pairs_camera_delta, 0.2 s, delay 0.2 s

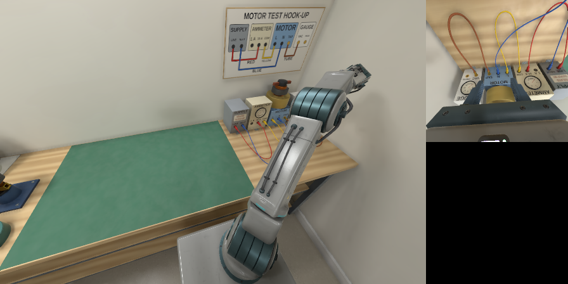R 486 -171 731, -13 29 95, -96 19 -19, 60. Base. Camera 608, 0 -72 -70

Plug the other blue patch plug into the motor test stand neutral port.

done
